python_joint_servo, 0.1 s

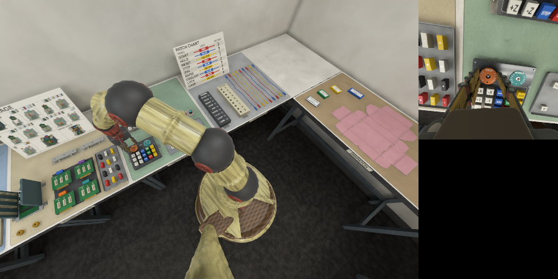R joints -27 31 30 75 0 43 24, 607 302 56, 0 0 -100, 5 -100 0, 44. Torso joints 264. Camera 29 157 885, 35 -28 -89, -62 -79 1
arm.servo_j([-0.480, 0.538, 0.529, 1.314, 0.005, 0.758, 0.423])
arm.gripper.move(0.044)
torso.move(0.264)

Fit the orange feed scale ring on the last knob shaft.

arm.servo_j([-0.480, 0.548, 0.533, 1.310, 0.005, 0.747, 0.423])
arm.gripper.move(0.040)
